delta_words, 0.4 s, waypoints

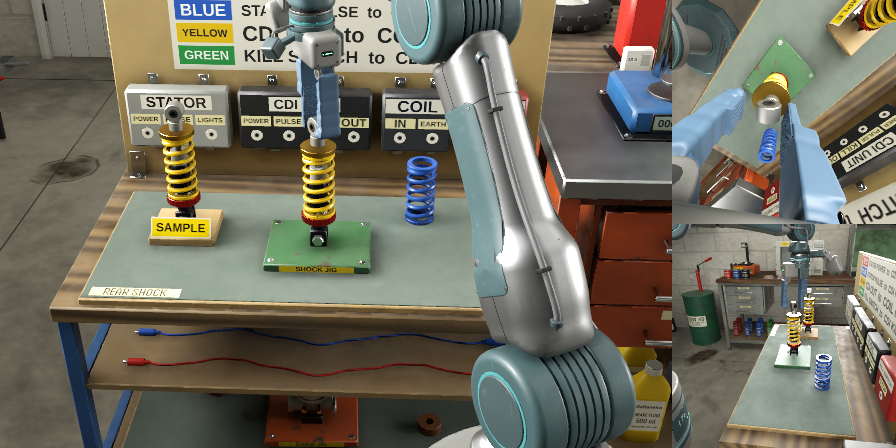R -34 535 1192, 1 100 0, -39 1 92, 48. Base. Camera 777, 0 52 85, 100 0 0

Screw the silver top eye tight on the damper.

R left 13 near 15 ccw 53 B500500500
